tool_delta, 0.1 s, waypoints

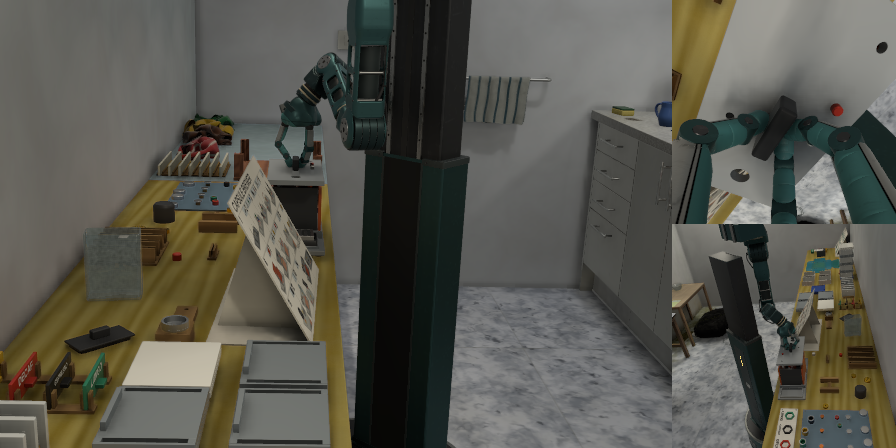R -77 416 2029, -2 100 -2, 100 2 5, 7, tips 0 -23 152, 6 3 150, -5 3 151. Base. Camera 620, 1 27 96, 100 -3 0

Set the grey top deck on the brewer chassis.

R500500504500500500512t500527486i475486479m527483477 B501500500
